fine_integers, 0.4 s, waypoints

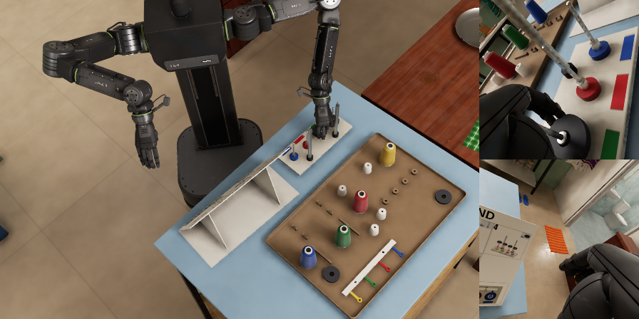R 534 -118 379, 0 0 -100, 100 0 0, 81, tips 13 -10 103, 18 89 104, 3 90 105, -11 90 102, -24 88 86. L 302 441 40, 0 0 -100, -100 3 0, 48, tips 13 -11 104, 21 -70 106, 5 -72 105, -9 -36 47, -18 -35 43. Base. Camera 1484 208 1763, -54 -4 -84, 9 99 -11
53425,-11822,37888,-22232,-22195,30,8060,1254,-1036,10329,1775,8900,10427,331,8963,10528,-1055,8991,10218,-2367,8785,8576,30180,44068,3990,-21837,22512,17,4789,1254,-1078,10430,2054,-7036,10569,542,-7218,10516,-882,-3585,4704,-1832,-3499,4277,0,0,0

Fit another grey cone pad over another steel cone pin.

53413,-11799,37896,-22235,-22198,24,8060,1252,-1034,10329,1776,8898,10428,330,8961,10528,-1056,8989,10218,-2367,8783,8577,30161,44078,3951,-21842,22515,16,5219,1209,-808,10445,2034,-7329,10571,543,-7479,10533,-854,-3567,4689,-1800,-3501,4274,-10,3,1
